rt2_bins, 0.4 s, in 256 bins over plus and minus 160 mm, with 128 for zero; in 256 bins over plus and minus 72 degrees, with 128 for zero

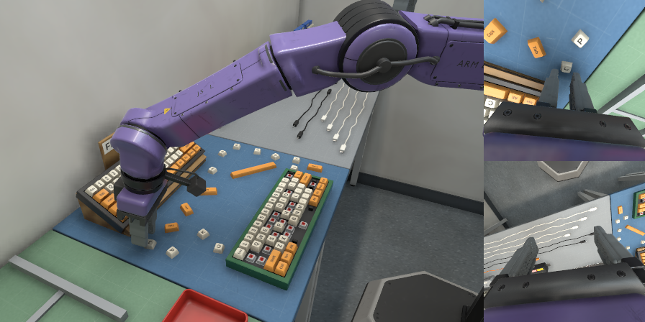R 354 -58 1146, 0 0 -100, 0 100 0, 94. L 596 591 850, 16 6 -99, -36 93 0, 22. Camera 196 877 1320, 45 -69 -56, -84 -54 0

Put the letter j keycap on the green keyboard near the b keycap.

0 128 128 128 128 128 128 0 128 128 124 128 128 128 195
